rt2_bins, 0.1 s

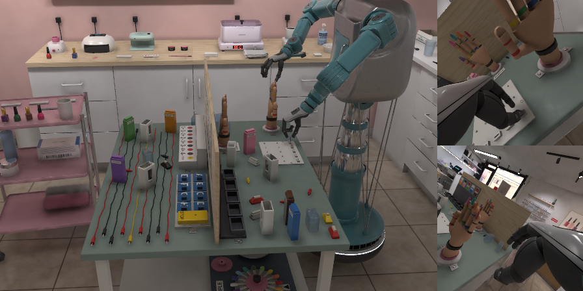R 385 -196 207, 28 36 -89, 84 36 41, 58, tips 15 10 124, 21 83 125, 4 83 125. L 345 147 47, 0 0 -100, -100 0 0, 5, tips 15 -32 124, 16 -61 126, 7 -44 74. Base. Camera 765 1960 921, -5 -89 -45, -100 5 0

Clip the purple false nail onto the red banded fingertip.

0 128 128 128 128 128 128 100 128 128 128 128 128 128 128 128 128 128 128 127 128 128 128 241 128 128 128 128 128 128 128 128 128 128 128 128
